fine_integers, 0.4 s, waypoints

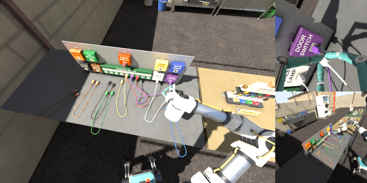R 723 -328 99, 75 -36 -56, -50 25 -83, 8, tips 0 -4 197, 13 6 199, -12 6 199. Base. Camera 400 -20 751, 45 -8 -89, -18 -98 0
72280,-32819,9862,-12673,20389,-10854,835,0,-405,19721,1334,575,19896,-1174,591,19899,0,0,0

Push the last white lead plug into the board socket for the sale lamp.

78236,-17699,9802,-13238,19099,-10887,972,0,696,19318,-1275,-308,18793,1420,-412,18799,-6,5,-3
